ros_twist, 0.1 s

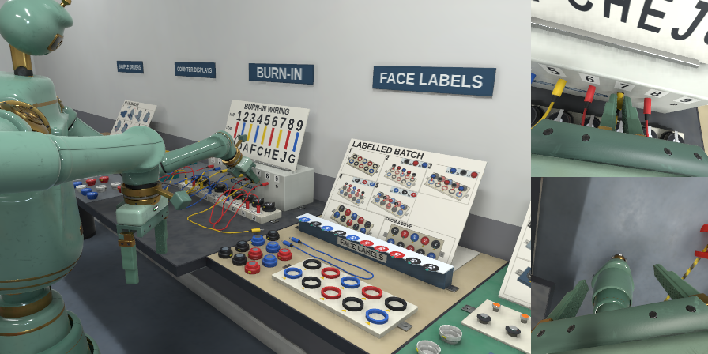R 282 -370 157, -1 0 -100, -54 -84 0, 110. L 720 270 94, 65 25 -72, 35 -94 0, 11. Base. Camera 227 -1131 528, 34 90 -28, 93 -36 -1

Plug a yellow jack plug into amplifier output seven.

right_twist: {linear: {x: 0.000, y: 0.000, z: 0.000}, angular: {x: 0.00, y: 0.00, z: 0.00}}
right_gripper: {position: 0.110}
left_twist: {linear: {x: 0.016, y: 0.002, z: 0.001}, angular: {x: 0.00, y: 0.00, z: 0.00}}
left_gripper: {position: 0.000}
cmd_vel: {linear: {x: 0.000, y: 0.000}, angular: {z: 0.00}}
